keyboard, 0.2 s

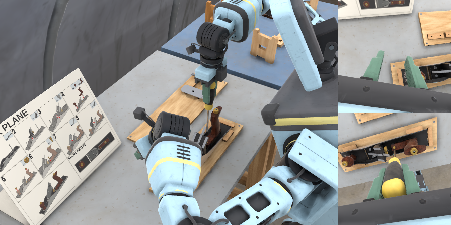R 125 798 1061, 1 100 0, 56 0 83, 29. L -66 846 867, -35 82 46, 79 -1 61, 41. Base. Camera 1025, 0 63 78, 100 0 0

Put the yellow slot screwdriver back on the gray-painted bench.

R> a6 r3 w8 i2 q9 j3 x29
